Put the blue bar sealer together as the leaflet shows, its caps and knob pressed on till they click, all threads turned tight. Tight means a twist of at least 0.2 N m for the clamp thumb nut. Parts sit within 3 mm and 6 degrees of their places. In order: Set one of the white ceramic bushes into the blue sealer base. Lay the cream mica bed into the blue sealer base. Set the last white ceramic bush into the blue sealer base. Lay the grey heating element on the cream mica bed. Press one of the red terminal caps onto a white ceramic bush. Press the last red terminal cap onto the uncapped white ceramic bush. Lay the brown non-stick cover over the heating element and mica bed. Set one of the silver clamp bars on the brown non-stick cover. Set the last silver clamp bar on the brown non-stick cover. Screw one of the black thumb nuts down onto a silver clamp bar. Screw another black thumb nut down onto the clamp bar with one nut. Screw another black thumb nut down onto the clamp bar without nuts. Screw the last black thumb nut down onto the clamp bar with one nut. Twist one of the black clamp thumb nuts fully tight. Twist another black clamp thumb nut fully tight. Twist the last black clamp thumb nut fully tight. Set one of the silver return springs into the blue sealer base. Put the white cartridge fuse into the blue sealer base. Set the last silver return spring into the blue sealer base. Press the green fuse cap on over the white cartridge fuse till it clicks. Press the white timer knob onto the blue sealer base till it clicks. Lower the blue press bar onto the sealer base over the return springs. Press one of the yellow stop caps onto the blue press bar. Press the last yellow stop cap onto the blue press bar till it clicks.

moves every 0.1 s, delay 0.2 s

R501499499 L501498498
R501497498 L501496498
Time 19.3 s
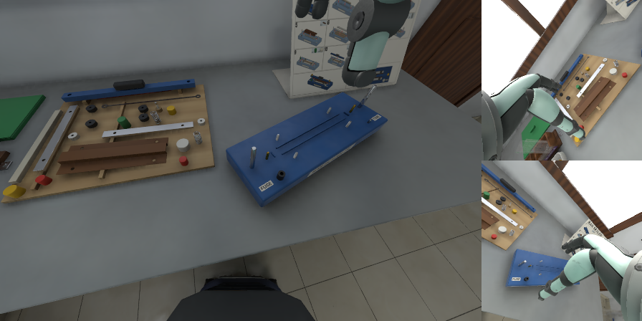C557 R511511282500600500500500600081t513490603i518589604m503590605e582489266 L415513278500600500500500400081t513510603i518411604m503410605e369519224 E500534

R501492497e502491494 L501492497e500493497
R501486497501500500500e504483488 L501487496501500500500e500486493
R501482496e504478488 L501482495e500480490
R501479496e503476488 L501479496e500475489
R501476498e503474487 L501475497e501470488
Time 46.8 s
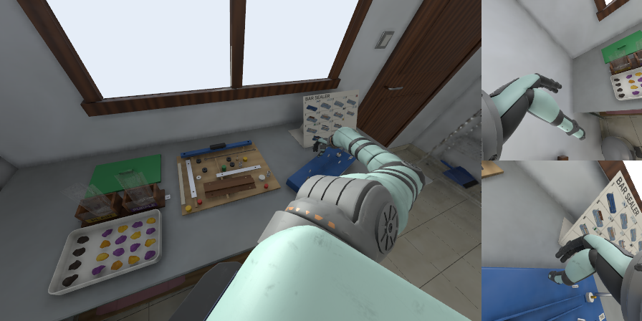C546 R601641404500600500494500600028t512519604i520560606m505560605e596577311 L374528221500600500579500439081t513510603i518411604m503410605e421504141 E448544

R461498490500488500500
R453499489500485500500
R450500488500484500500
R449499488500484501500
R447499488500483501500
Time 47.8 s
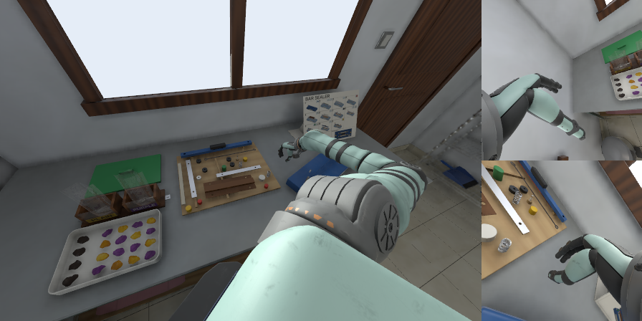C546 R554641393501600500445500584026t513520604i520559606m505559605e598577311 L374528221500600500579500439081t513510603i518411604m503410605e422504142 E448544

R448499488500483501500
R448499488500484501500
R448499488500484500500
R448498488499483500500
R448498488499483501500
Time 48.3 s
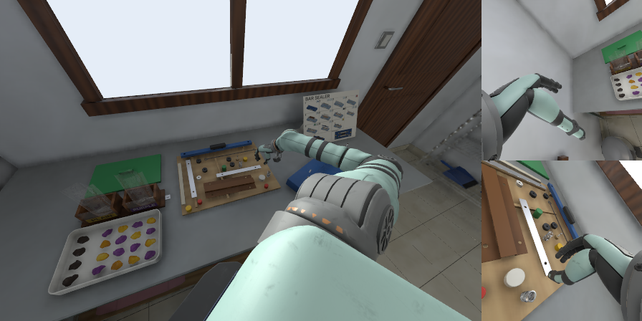C546 R525642386500600500422500563026t513520604i520559606m505559605e591580319 L374528221500600500579500439081t513510603i518411604m503410605e422504141 E448544

R448498488500484501500e475514519
R448499488500484501500
R449499488500484501500
R449498488500484500500
R449498487500484500500
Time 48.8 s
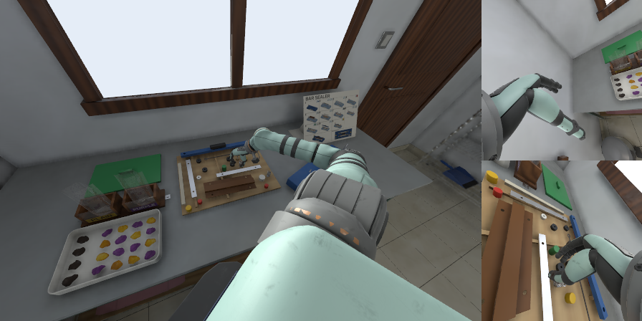C546 R496642380500600500406500535026t513520604i520559606m505559605e578585330 L374528221500600500579500439081t513510603i518411604m503410605e422504141 E448544

R449498487500484501500
R449498488500484501500
R449499488500484501500
R450499487500484500500
R450498487500484500500
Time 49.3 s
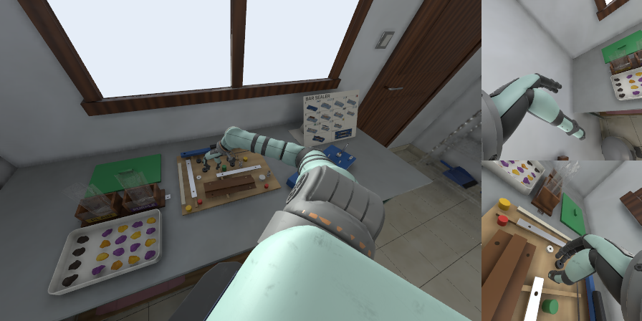C546 R467642373500600500400500504026t513520604i520559606m505559605e557592340 L374528221500600500579500439081t513510603i518411604m503410605e422504141 E448544

R449498488500484501500
R450499488500484501500
R458504490501487500500
R469509492501490500500
R484509495500494501500
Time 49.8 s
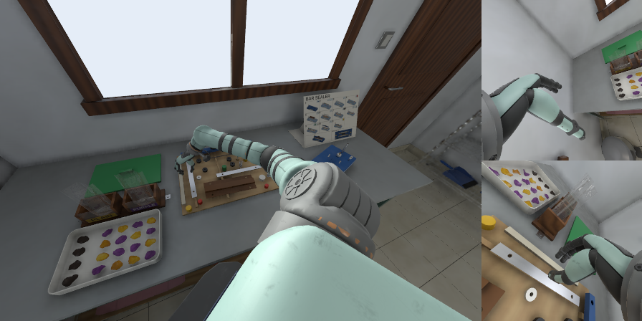C546 R439643367500600499404500474026t513520604i520559606m505559605e529596343 L374528221500600500579500439081t513510603i518411604m503410605e422504141 E448544

R496508498
R501505499
R502502500
hold
hold
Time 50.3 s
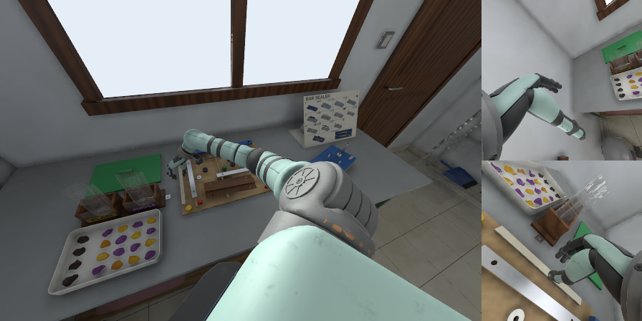C546 R433648365500600500406500466026t513520604i520559606m505559605e518597341 L375528221500600500579500439081t513510603i518411604m503410605e422504141 E448544

hold
hold
hold
R502498499
hold
hold
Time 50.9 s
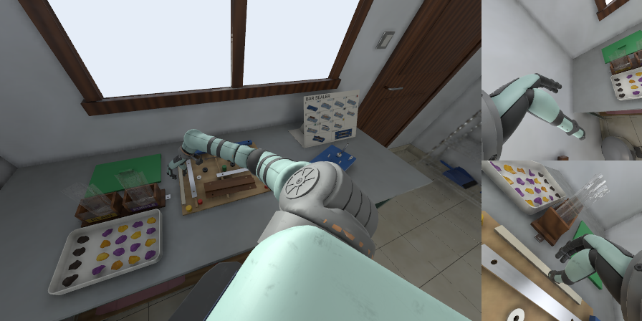C546 R433648365500600500406500467026t513520604i520559606m505559605e518597341 L374528221500600500579500439081t513510603i518411604m503410605e423504141 E448544

R501499500
hold
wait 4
R500504499
R499511499
R499517499
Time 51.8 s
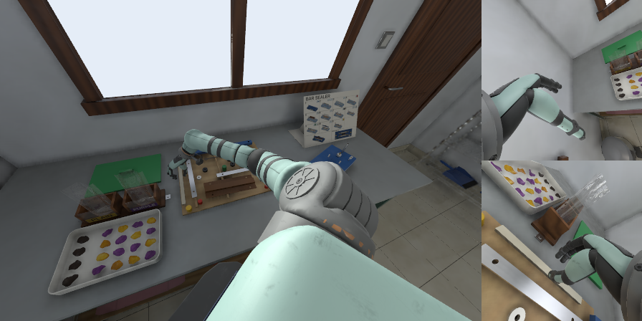C546 R433649365500600500406500467026t513520604i520559606m505559605e518597341 L374528221500600500579500439081t513510603i518411604m503410605e422504141 E448544

R500520499
R501516500
R501509499
R501503499
hold
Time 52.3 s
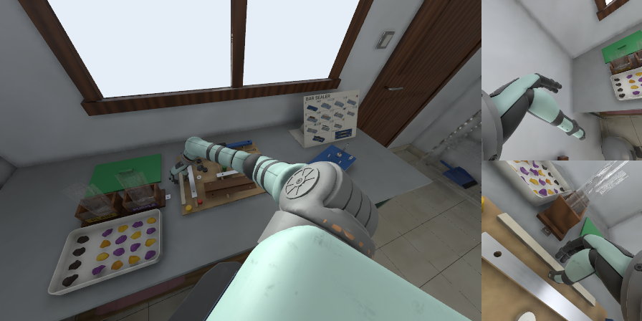C546 R433658365500600500406500467026t513520604i520559606m505559605e515600338 L374528221500600500579500439081t513510603i518411604m503410605e423504141 E448544

hold
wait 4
Ri500498500
Rt500504500i500494500m500496500
hold
Rt500504500i500494500m500496500
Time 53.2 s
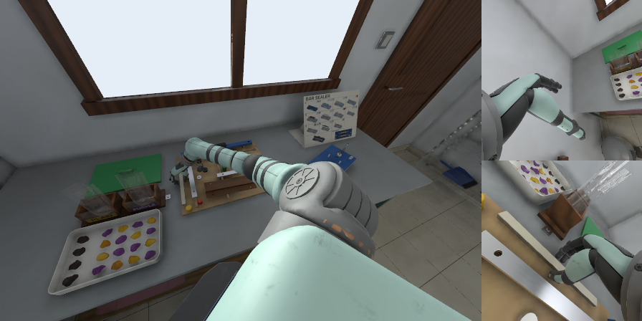C546 R433659365500600500406500467026t513520604i520558606m505559605e514600338 L374528221500600500579500439081t513510603i518411604m503410605e422504141 E448544

Rt500504500i500494500m500495500
Rt500504500i500494500
Rm500495500
Rt500499500i500499499m500495500
Rm500495500
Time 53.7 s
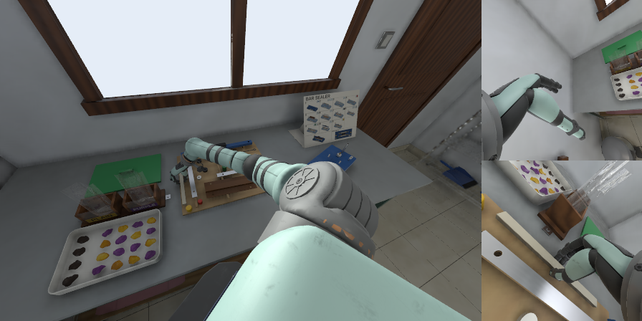C546 R433659365500600500406500467015t513525605i520551606m505553605e514600338 L374528221500600500579500439081t513510603i518411604m503410605e422504141 E448544

Rt500504499i500495499m500500499
Rt500510498i499494499m500499499
Rt501514496i499492498m500498498
Rt501514496
R500495500m500496498
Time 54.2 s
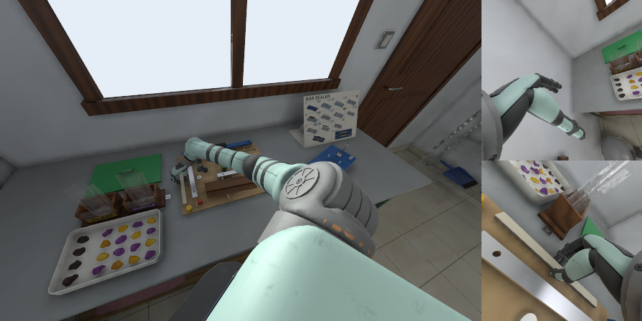C546 R433659365500600500406500467013t513524605i521549606m505550605e514600338 L374528221500600500579500439081t513510603i518411604m503410605e422504141 E448544

R501488500i498492497
R509480501500502500500t502512497
R522476502500504500500
R537481503500507500500
R548489505500509500500
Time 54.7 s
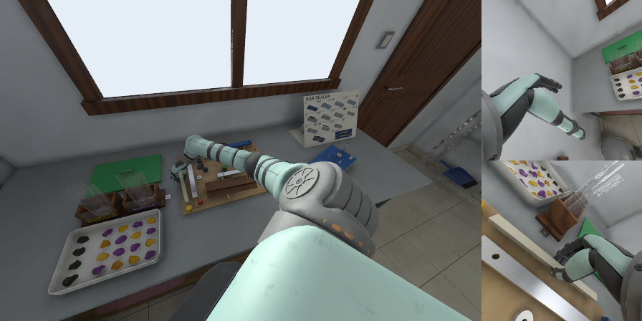C546 R434654365500600500405500468012t512526604i521549606m506550605e518599339 L374528221500600500579500439081t513510603i518411604m503410605e423504141 E448544

R553494506499510500500e551499497
R554496506499510500500
R553496506500510500500
R553496506500510500500
R553496506499510500500
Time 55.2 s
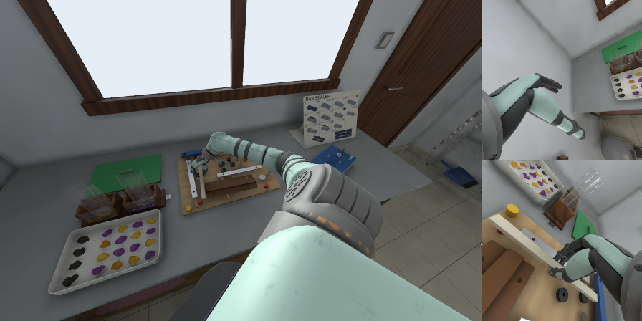C546 R459649368500600500401500484012t512525605i520549606m506550605e545598340 L374528221500600500579500439081t513510603i518411604m503410605e422504141 E448544

R553496506499510500500
R553495506500510500500
R553495506500510499500
R553496506500510499500t504512496
R552496506500510500500e532488478
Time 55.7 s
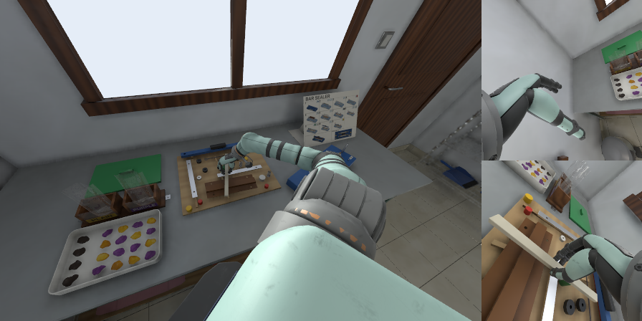C546 R488647372499600500400499504012t512525605i520549606m506550605e571590333 L374528221500600500579500439081t513510603i518411604m503410605e422504141 E448544

R552495506500510500500
R553496505500510499500
R553496505500510499500
R552495506500510500500
R552495506500510500500
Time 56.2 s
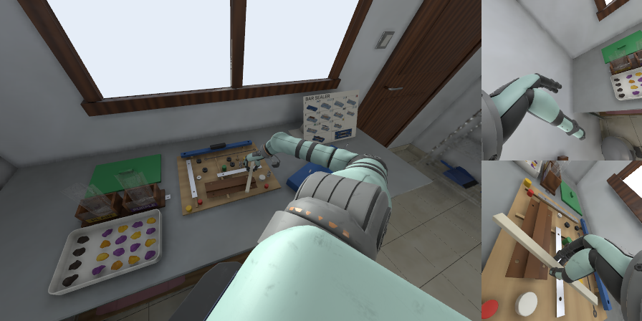C546 R518645376499600500403499523012t514525604i520549606m506550605e588582322 L374528221500600500579500439081t513510603i518411604m503410605e422504141 E448544

R553496506500510499500
R553496506500510499500
R552496506500511500500
R552496505500511500500
R552496505500510499500
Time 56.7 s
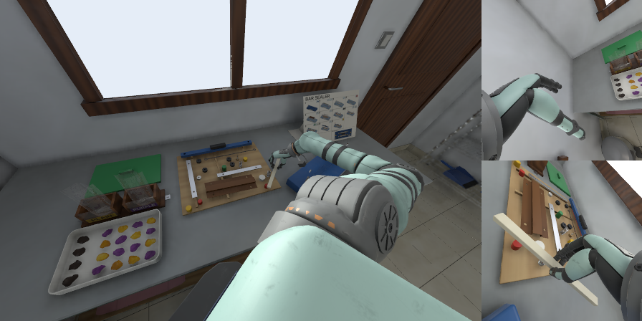C546 R547643380499600500409499542012t514525604i520549606m506550605e598578310 L374528221500600500579500439081t513510603i518411604m503410605e422504142 E448544

R551495506501510499500
R551495506501510499500
R552496506500510499500
R552496507500510499500
R552495507500511500500
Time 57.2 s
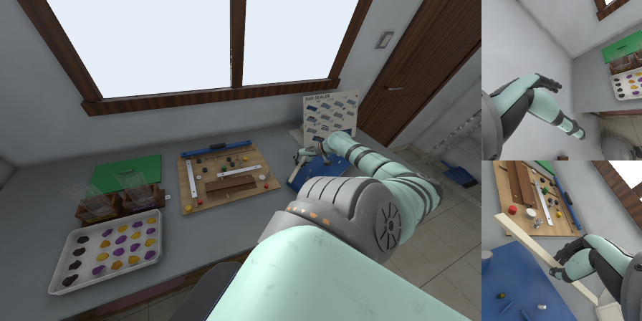C546 R577642384499600501419499559012t514525604i520549606m506550605e601578303 L374528221500600500579500439081t513510603i518411604m503410605e422504142 E448544

R551496506500511500500
R545500506500509499500
R537505505500507498500t501512497i498491497m499497499
R522508503500505499500
R507509501500502499500
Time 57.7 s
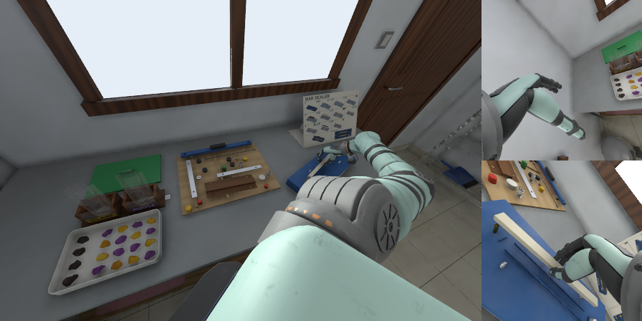C546 R605641388499600500432499573012t514525604i520549606m506550605e599579307 L374528221500600500579500439081t513510603i518411604m503410605e421504142 E448544

R500506500
R499502500
hold
hold
hold
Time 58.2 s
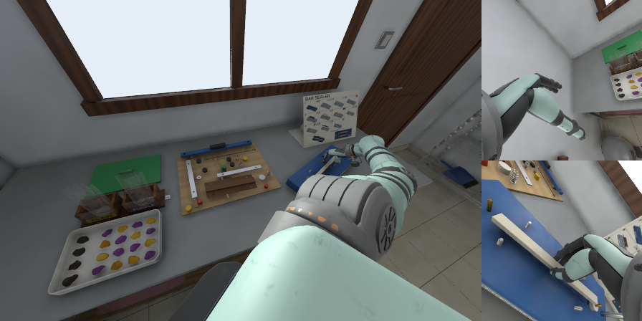C546 R611645388500600500435499576012t513525605i520549606m505550605e595581311 L374528221500600500579500439081t513510603i518411604m503410605e421504141 E448544

hold
R498498499
R497498499
hold
hold
hold
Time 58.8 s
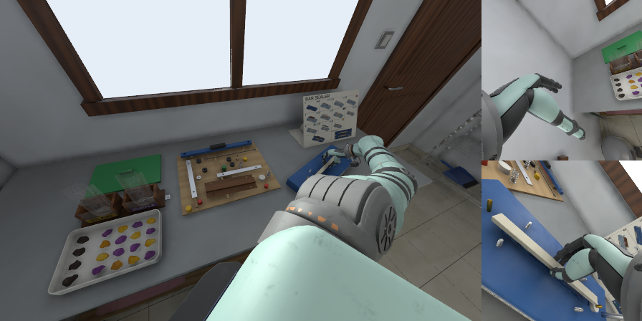C546 R611645388500600500435500576012t513525605i520549606m505550605e596581311 L374528221500600500579500439081t513510603i518411604m503410605e421504141 E448544

hold
hold
R499498500500501500500
R498498500500502501500
R498498500500503501500
R498498500501503501500
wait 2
